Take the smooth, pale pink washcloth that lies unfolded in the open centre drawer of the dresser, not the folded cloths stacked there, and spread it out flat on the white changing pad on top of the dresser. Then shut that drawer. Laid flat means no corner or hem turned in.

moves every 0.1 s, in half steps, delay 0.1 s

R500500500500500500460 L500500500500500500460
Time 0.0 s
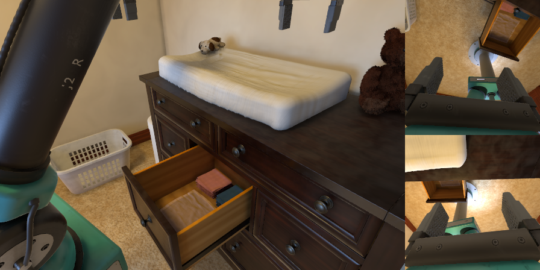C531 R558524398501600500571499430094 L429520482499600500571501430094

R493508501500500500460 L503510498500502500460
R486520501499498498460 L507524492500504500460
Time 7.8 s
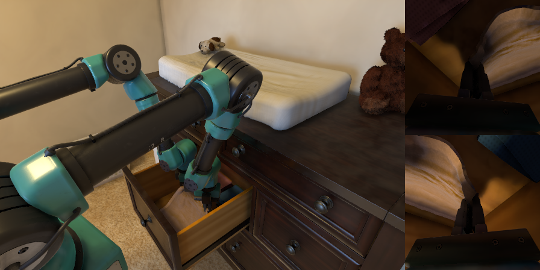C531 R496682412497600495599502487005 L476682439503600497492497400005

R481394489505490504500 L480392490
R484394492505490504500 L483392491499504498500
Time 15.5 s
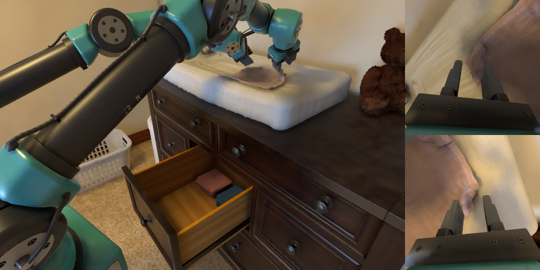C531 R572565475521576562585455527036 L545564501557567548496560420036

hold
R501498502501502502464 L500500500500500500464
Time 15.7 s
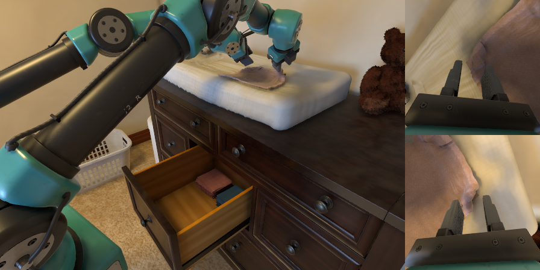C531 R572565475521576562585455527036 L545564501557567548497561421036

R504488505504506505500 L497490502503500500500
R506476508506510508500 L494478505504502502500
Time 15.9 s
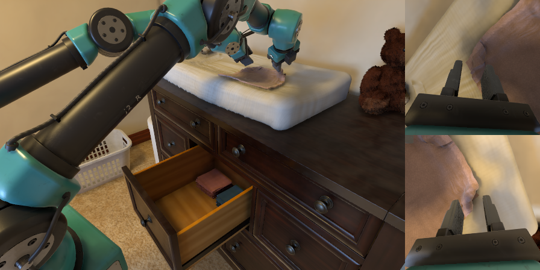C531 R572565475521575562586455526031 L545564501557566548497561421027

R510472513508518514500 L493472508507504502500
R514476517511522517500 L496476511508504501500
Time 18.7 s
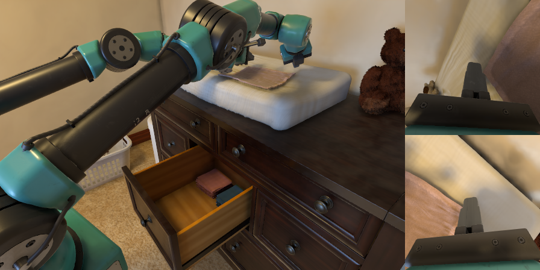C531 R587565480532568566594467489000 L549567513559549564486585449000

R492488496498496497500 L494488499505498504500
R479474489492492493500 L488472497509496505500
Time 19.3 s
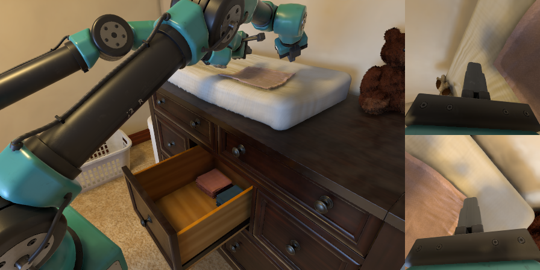C531 R577557475530573562591459504000 L544557511554544571483589458000

R405484452474474492500 L468468497505500504500
R401490451472474494500 L469472496502502503500
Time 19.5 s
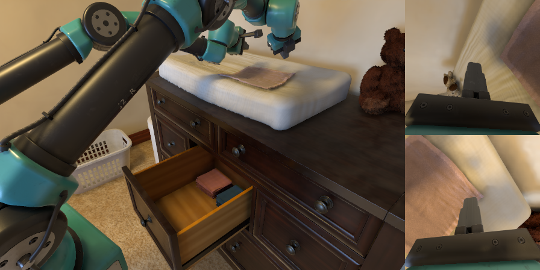C531 R570555472527576559589458514000 L541554511553543573482590460000

R401496451474474495500 L467478500
R399502449476474496500 L470480498498502501500
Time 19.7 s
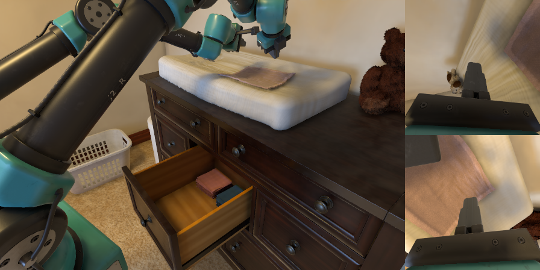C531 R559554467524581554586457527000 L537551511553543573481590461000

R397508449476474496500 L470484498496504501500
R399512449476476496500 L472488499496504501500
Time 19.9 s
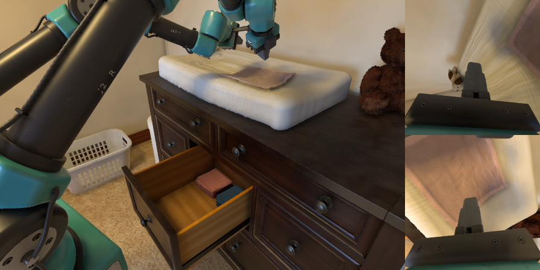C531 R545554459520586547581458541000 L533548510554544572480590461000

R402516449476476496500 L472490499496502501500
R399520449476474496500 L473490498496502501500
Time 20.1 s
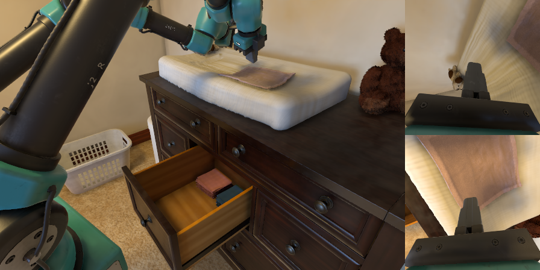C531 R537555455518588543577460549000 L531547510555545571479589460000

R401524451476474496500 L473490498494504499500
R404528451476474496500 L473492498494504499500
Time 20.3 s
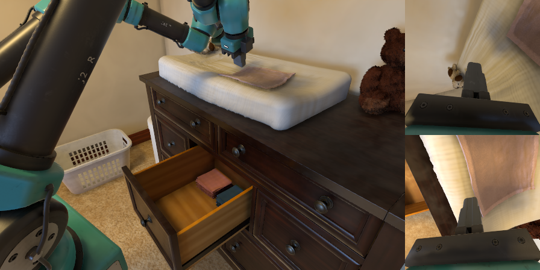C531 R526557450516592537571463560000 L528546510555546570479589459000

R404532451478474494500 L472492496494504499500
R404536451477472493500 L472494496493504501500
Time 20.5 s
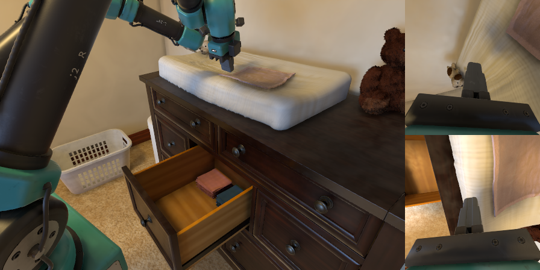C531 R516560444515594530564467569000 L525545510556547568478588457000

R409538454477472493500 L470494498494504499500
R412540455477472493500 L472494496494504499500
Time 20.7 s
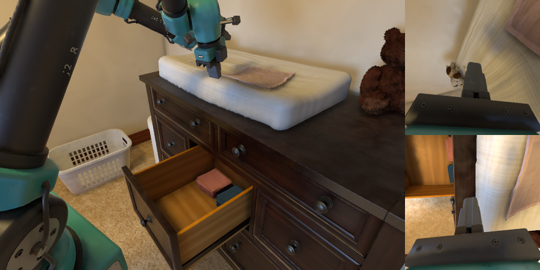C531 R505563439515596524556472578000 L522544509557549566478587455000

R413542456477472493500 L470494498494502499500
R417542458478472494500 L472494496494504499500
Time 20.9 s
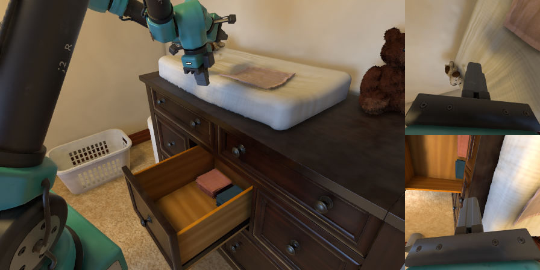C531 R493569433516598516544479587000 L518543509558550564477586454000

R421544460479470493500 L472494499494504499500
R421546460478470492500 L470496498494504499500
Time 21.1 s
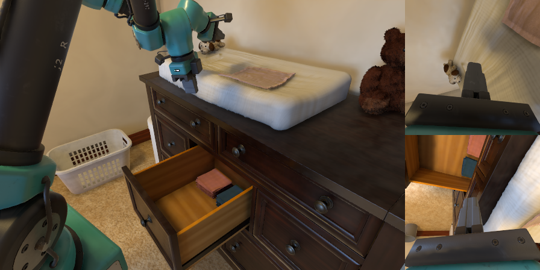C531 R487572429517598511536484592000 L516543509559551563477585453000

R425546462480472490500 L472496496
R428546462480470490500 L472496496496502501500
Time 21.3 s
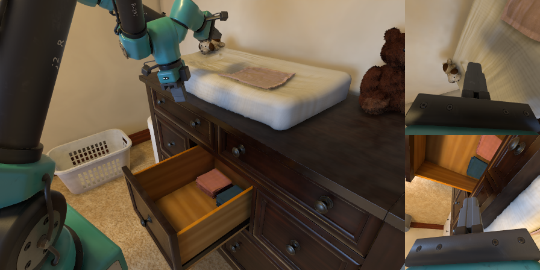C531 R476579424520598504522492597000 L512542508560552560477584451000

R431546463481470492500 L475496497494504499500
R431546463479470493500 L473496498496504498500
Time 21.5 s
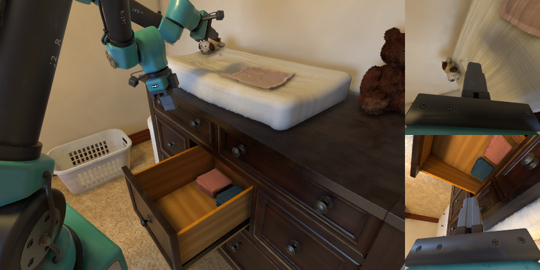C531 R468584420523597499511498599000 L509542508561553559476583450000

R433546463480470490500 L470496498496504498500
R436548466480470490500 L473496498
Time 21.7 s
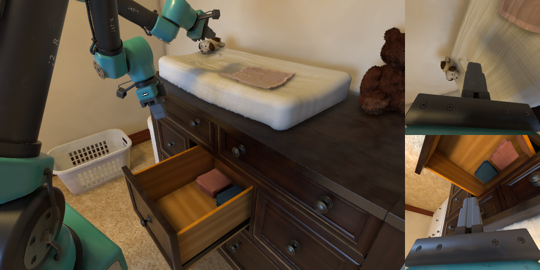C531 R462587417526597496502504600000 L506542508562553558476583449000

R436552466480470490500 L473496498497502500500
R439552464483470491500 L475496497496502501500
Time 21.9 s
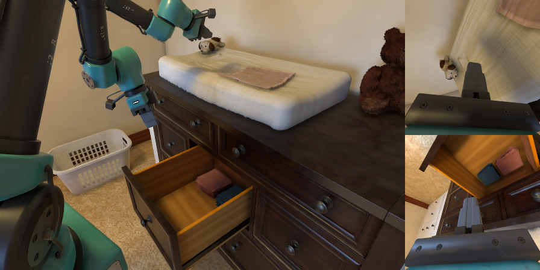C531 R454594412531594491489514598000 L503541507563554556476582448000

R440554465483470491500 L472498496496504501500
R441556467481470489500 L472496496496502498500
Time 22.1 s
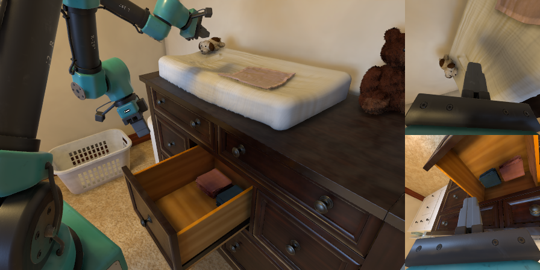C531 R449598409535593489481519596000 L501541507563555555475581447000

R445560469483470488500 L472498499496502498500
R450566468486470488500 L473496498
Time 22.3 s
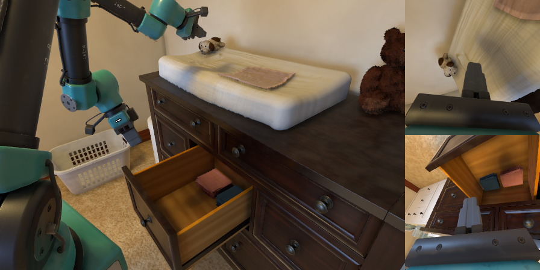C531 R442604405540590487471527592000 L497540507564555554475581446000

R451576470486470488500 L470496498498502501500
R456584473485470487500 L470496498
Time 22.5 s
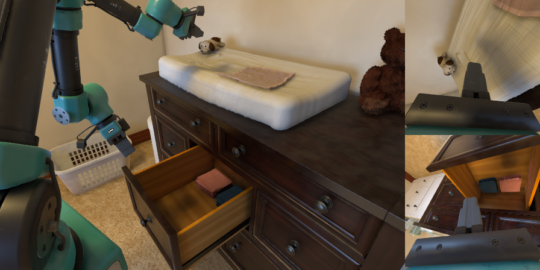C531 R435613401548587487460535585000 L494540506565555553475580446000

R466592476489472486500 L470496498497500500500
R474598480495474486500 L472498496
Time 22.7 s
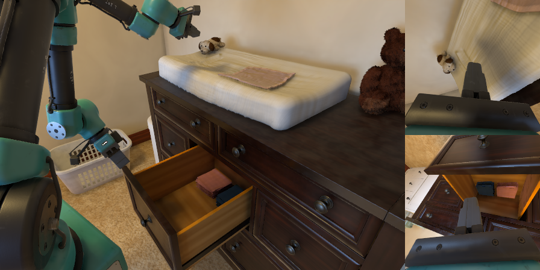C531 R431623398554583488453542578000 L490539506565556552474580446000

R486606485500480490500 L474496495498500501500
R498606494504486492500 L475498497
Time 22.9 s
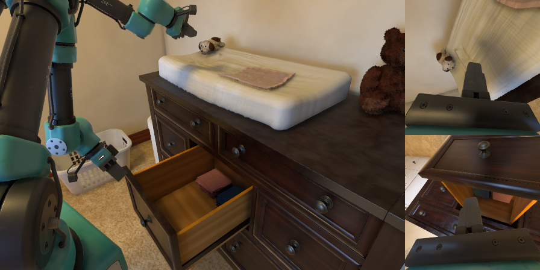C531 R429631397558581491449545573000 L488539506565556552475580445000

R506598498508490494500 L480498498
R510584500511494494500 L484498499498498501500
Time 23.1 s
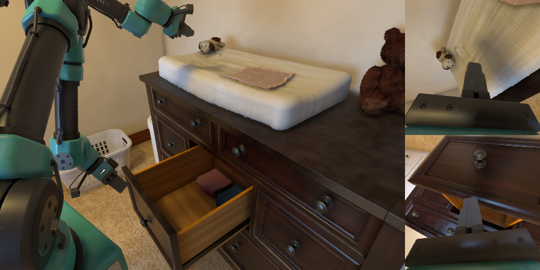C531 R428642396561579495447546571000 L486539505564557551474579445000

R510562503510496497500 L492498499
R506540501507498499500 L494500499
